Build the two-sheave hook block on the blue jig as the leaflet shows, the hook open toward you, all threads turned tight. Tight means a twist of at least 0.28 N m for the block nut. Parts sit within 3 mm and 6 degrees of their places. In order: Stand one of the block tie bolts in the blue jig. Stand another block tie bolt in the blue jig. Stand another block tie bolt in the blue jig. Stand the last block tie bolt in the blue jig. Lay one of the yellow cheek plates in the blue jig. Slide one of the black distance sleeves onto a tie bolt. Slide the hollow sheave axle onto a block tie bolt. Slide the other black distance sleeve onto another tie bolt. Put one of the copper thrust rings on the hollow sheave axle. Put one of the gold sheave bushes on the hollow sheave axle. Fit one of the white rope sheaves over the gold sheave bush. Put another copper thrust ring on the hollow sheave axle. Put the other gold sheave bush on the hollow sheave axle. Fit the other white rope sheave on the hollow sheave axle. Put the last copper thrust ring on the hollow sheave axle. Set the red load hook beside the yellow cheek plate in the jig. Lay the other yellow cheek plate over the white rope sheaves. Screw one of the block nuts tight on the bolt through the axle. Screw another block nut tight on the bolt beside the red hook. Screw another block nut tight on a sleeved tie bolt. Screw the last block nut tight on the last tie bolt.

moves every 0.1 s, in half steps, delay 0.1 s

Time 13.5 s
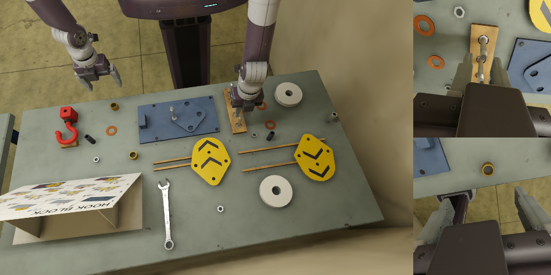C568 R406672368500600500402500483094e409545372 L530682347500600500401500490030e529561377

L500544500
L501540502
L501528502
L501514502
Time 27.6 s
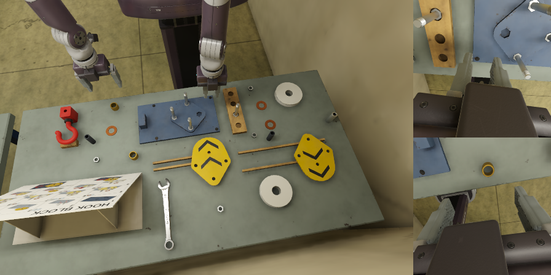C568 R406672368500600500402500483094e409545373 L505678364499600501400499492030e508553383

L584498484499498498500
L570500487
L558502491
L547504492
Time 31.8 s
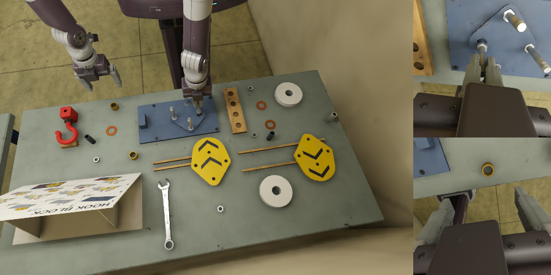C568 R406672368500600500402500483094e409545373 L491684359500600500400500490011e500561381

L501500502
L503508501
L503516501
L503516501
L503512501
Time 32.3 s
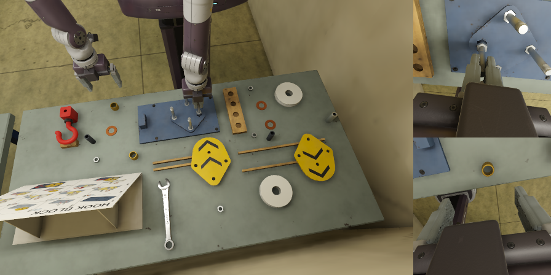C568 R406672368500600500402500483094e409545373 L491686359500600500400500490011e500563380

L504508503
L502506504
hold
hold
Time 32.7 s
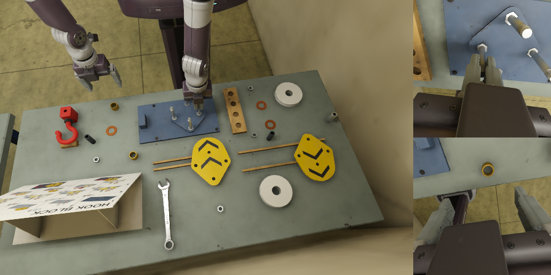C568 R406672368500600500402500483094e409545373 L491688358500600500400500490011e500565379

hold
L501502502
L501506502
hold
hold
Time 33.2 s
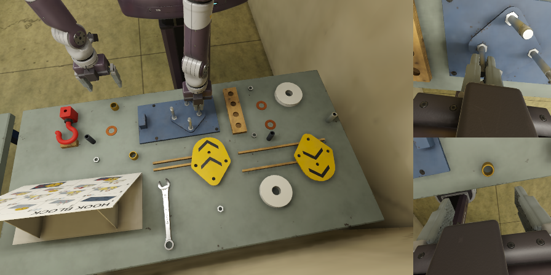C568 R406672368500600500402500483094e409545373 L491689358500600500400500490011e499566379

hold
L501500502501502502519
hold
hold
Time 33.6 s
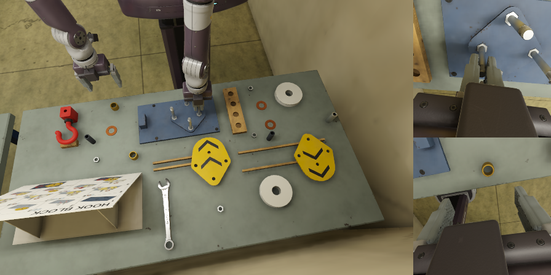C568 R406672368500600500402500483094e409545373 L491690358500600501400500491028e500566379

L504498503
hold
hold
hold
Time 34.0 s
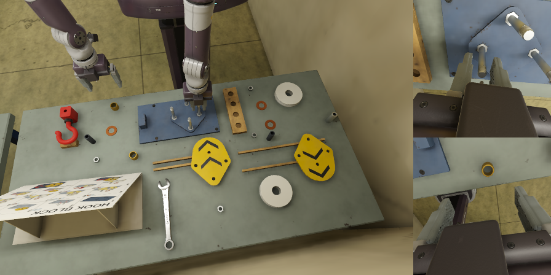C568 R406672368500600500402500483094e409545373 L491690358500600501400500491030e500566379

hold
R514502493500492500500 L501480502498500501540
R530506480500482500500 L503460501498502501540
R550510466500470500500 L509446491500510500540
R567514455500462500500e530508485 L520446478502524499528e517456498
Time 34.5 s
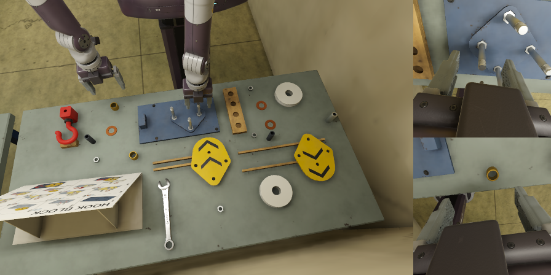C568 R412673363500600500404500471094e414546369 L492683358500600500400500494076e501560381

R578518447500456500500 L534470456500544500500
R581520443500454500500 L546502441499562498500
R583522442500452500500e572528466 L553522428499576498500
R583524442497452499500 L559528421499582498500
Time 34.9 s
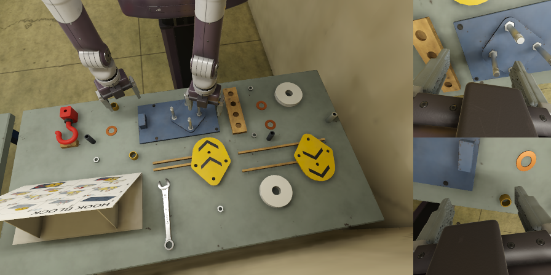C568 R428678351499600501419500441094e430552363 L500681346500600500406499535094e508561376

R586522443499452498500 L560530418499584498500
R586518443499452498500 L559528421499584498500
R585520441499452498500 L559528425497580499500
R583520442499452498500 L554526430497574499500
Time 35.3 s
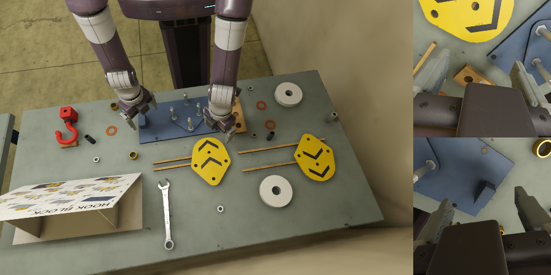C568 R444682340499600501441500419094e440556360 L510687331500600501438499578094e515570370

R583520442499452498500 L545522439497562499500
R584520440497452499500 L536518452497552499500
R582520441496452497500 L524512468497536499500
R580520441499454498500 L514508479497522499500
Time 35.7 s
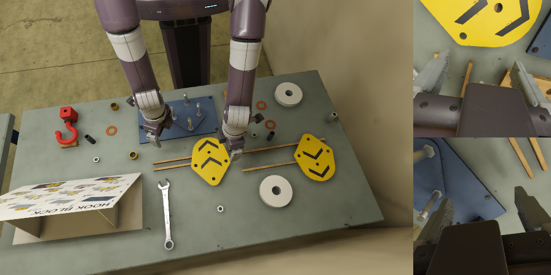C568 R464687325499600500477500403094e455567356 L520692318499600501478499598094e522583365

R577520443499456498500 L509502491497510499500
R570518449499458498500 L504500498
R559514457499464498500
R547510465497472499500 L499498503500500500500
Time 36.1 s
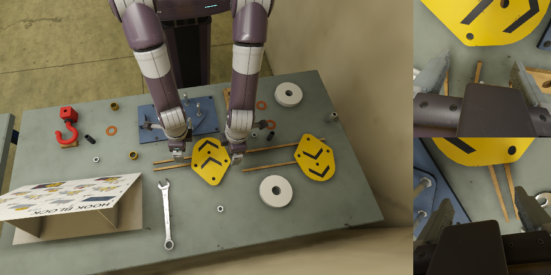C568 R478691315499600501504501400094e461576355 L521693317500600500483500599094e523585365

R533506477497482499500
R520504486499488498500
R510502493499494498500
hold
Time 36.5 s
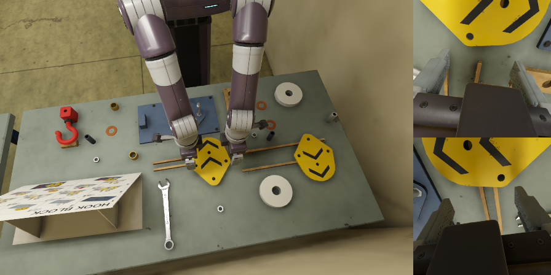C568 R484692311500600501517501401094e465584354 L521693317500600500483500599094e523585365

hold
hold
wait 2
L496498502
hold
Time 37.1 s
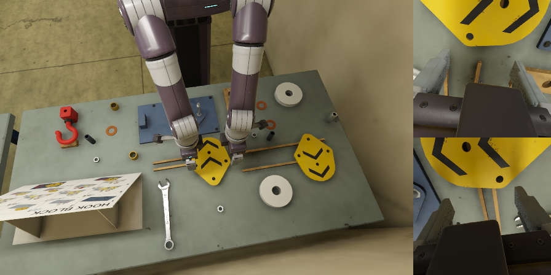C568 R484692310500600500517500401094e465584354 L521693317500600500483500599094e523585365

hold
hold
R496510493 L500514500
R495524485 L499530498
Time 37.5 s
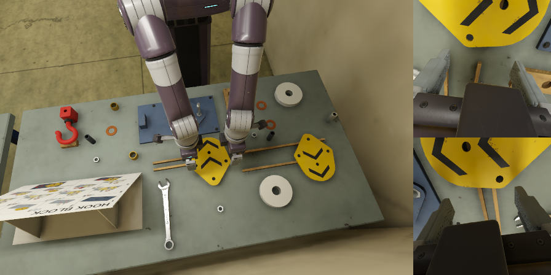C568 R484693310500600500517500401094e465585354 L521694316500600500483500599094e523586365

R494536488 L499542498
R495540494 L497542499
R497534499 L499534503
R501524502 L499522503
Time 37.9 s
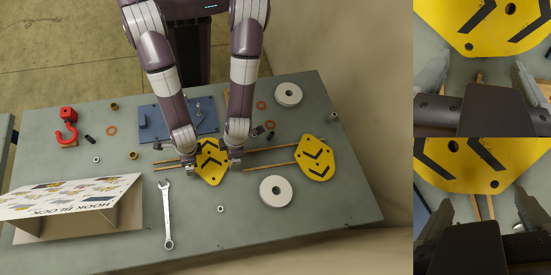C568 R483701307500600501517501401094e464595353 L520703316500600501483499599094e522595364

R504512504 L496510502
R509502504 L492502502
R509498504 L491498500
R508498503 L491498500
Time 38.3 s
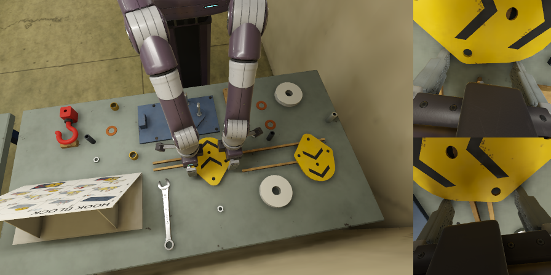C568 R484703308500600500517500401094e465597353 L519704316500600500483500599094e522597364

R507498505 L489498501
R509498504
L489498501
hold
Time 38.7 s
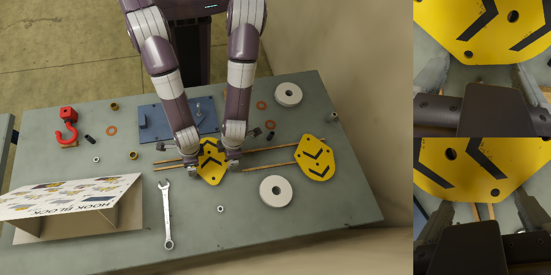C568 R484703308499600500516500401094e465597354 L519704315501600500482500598094e521597364

hold
R509492504 L489494501
R509488504 L489488501
R511482504 L488482499
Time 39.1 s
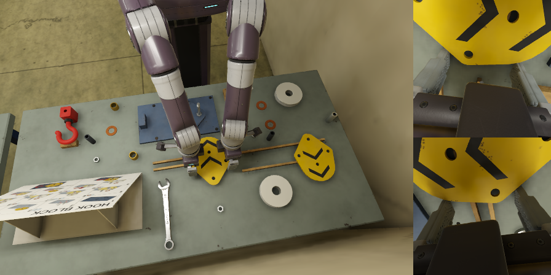C568 R484703308499600501516501401094e465597354 L519704316501600501483499598094e521597364

R513476503 L487478500
R514476502 L487476500
R515478504 L484478499
R514482502 L483484497
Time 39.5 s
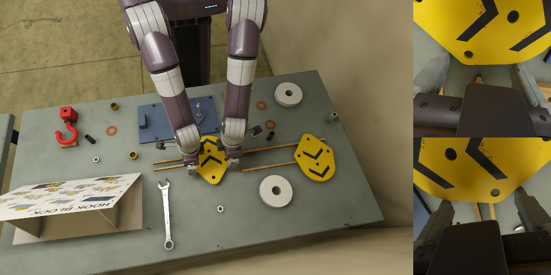C568 R484700308498600501516501401094e465593354 L519701316502600501482499598094e521593364

R516488501 L485488496
hold
hold
R514478502 L483478497
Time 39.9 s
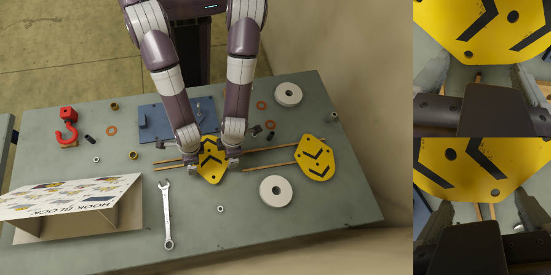C568 R484699308498600501516501401094e466593354 L519700316502600501482499598094e521593364

R515460504 L483462497
R515438504 L484440499
R515424508 L484424504
R509418527 L478420522
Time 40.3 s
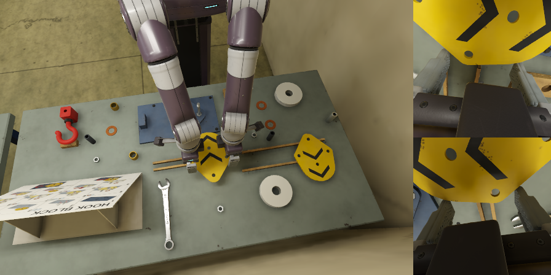C568 R484691308498600500516501401094e465587354 L519692316502600501483499598094e521587365

R503428550 L472428546
R498448571 L467448568
R495470583 L464470579
R495484583 L464486579
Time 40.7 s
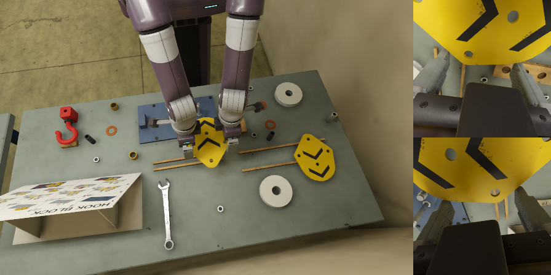C568 R481680322498600500516500401094e465566359 L516681330502600500482500598094e518567370

R498488575 L466490571
R500490563 L469490558
R502490553 L471490548
R506490539 L475492535498500505500
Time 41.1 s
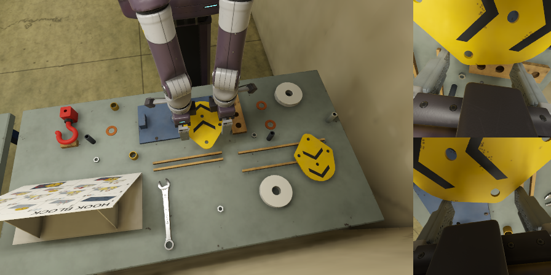C568 R478679334498600500516501401094e465561363 L512680342502600501482500598094e516562374

R508490529 L479492524
R510492524 L480492517
R510492520 L480492514
R512492519 L480492514
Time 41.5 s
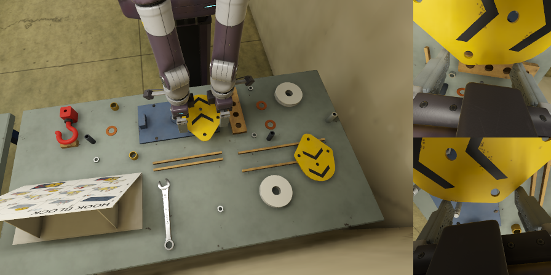C568 R476679341498600501516501401094e465558366 L511680349502600501482499598094e514559376

R512492519 L480492514
R511492517 L479492513
R511492517 L479494513
R512492519 L481494512
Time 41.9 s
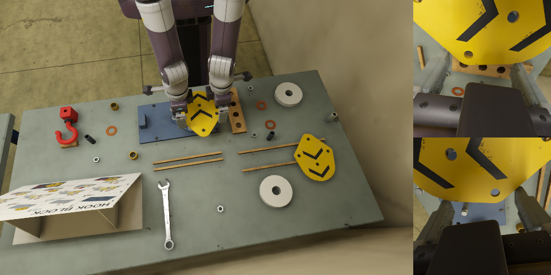C568 R475679345497600501517501401094e465556367 L510680353502600501482499598094e513557378

R511494517 L481492512
R511494517 L481492512
R512494514 L482494509
R513494509 L484494504
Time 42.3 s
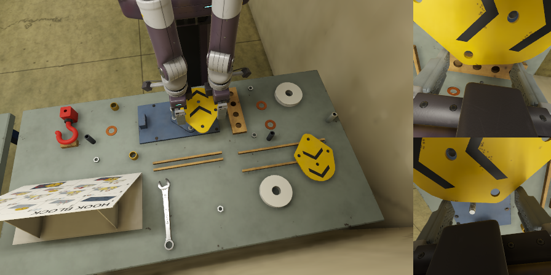C568 R475679348498600501517501401094e465556368 L509680356502600501482499598094e513557379

hold
hold
hold
R513494498
L488494495
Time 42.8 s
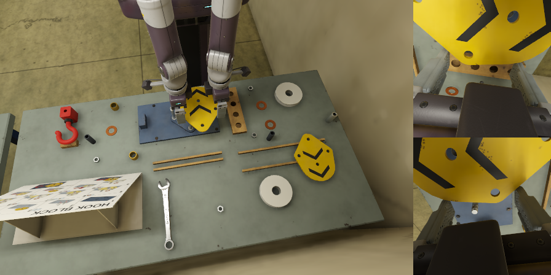C568 R474679348498600501517501401094e465555368 L509680356502600501482499598094e512557379

hold
hold
R511492499
hold
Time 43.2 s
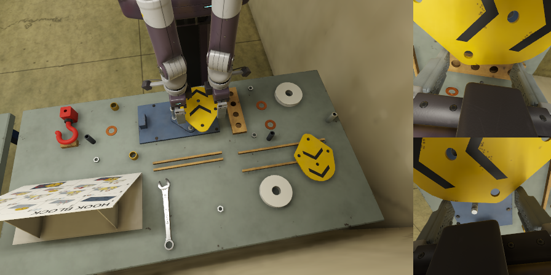C568 R474679348498600501517501401094e465555368 L509680356501600501482499598094e513557379

hold
R511494504497504495500 L489492492497506504500
R510492506498510496500 L488492490497510504500
R511492508498516496500 L488490486497516504500
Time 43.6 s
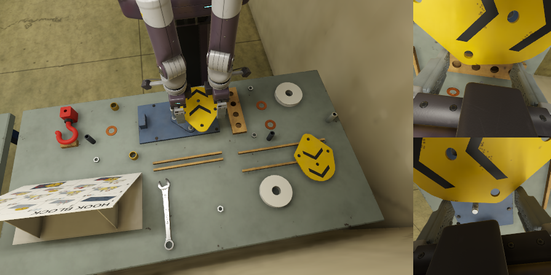C568 R474679349498600501513501401094e465555368 L509680356502600501486499599094e513557379

R511490512498522496500 L487490484497522504500
R513490516497528495500 L486490480497528504500
R514488518497532495500 L485490479497532504500
R514488515497532495500 L483490480498532505500
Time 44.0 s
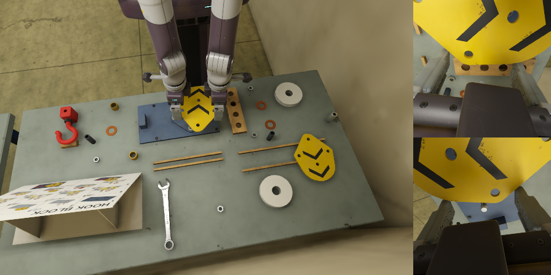C568 R474678352498600501497501400094e465554369 L509679353502600501502499600094e513557378

R516488514497528495500 L485490483498530505500
R519490511497524495500 L484490486500526504500
R517490507497522495500 L485490488499522503500
R516490505497518495500 L485492492500518504500
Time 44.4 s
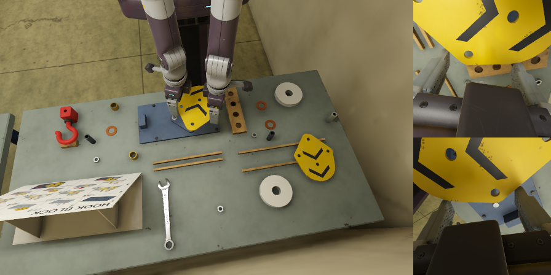C568 R474677356498600502475501403094e466553371 L508678349502600501524499597094e513557378

R517490503497512495500 L485494496500514504500
R517490498496508496500 L486494498500510504500
R516490496496506496500 L488494499
L489494501500502504500
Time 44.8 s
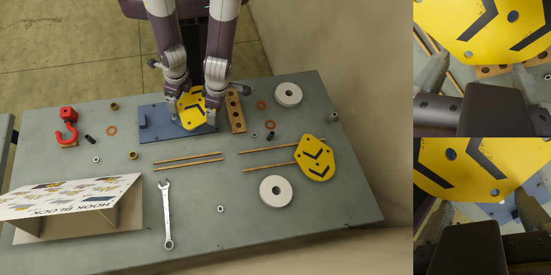C568 R474677358497600502465501406094e466552372 L507678347502600500534499594094e512557377

L488496504
hold
hold
B500500499
B500503493
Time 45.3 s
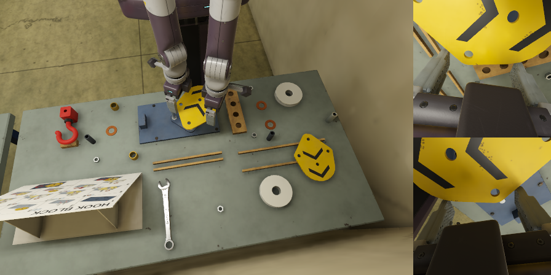C568 R474677358497600502465501406094e466552372 L507678347501600500535499594094e512557377

B499508481
L491494505 B497513467
B497518454
B497523442
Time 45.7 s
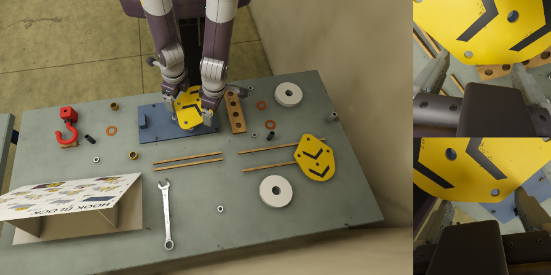C568 R472677359498600502460501408094e465552374 L504678347502600500539499592094e511557377

B496526433
B495528428
B496530424
B496530423
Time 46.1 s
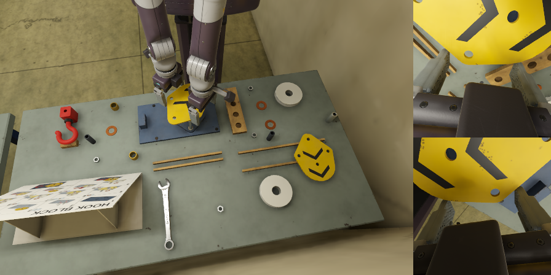C568 R465677366498600502441501419094e461552383 L494678347502600500558499581094e506557374

B496529426
B496527432
B497524439
R509494487494498496500 B497519450
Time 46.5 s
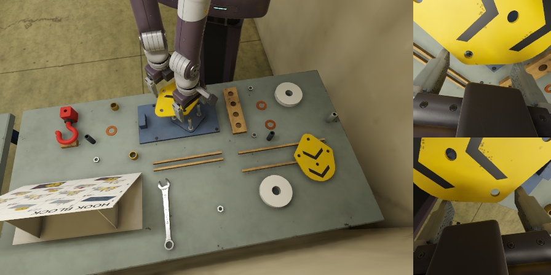C568 R459677373499600503425501433094e459552390 L484678349501600500574499567094e501557373

B497515462
B498510475
hold
hold
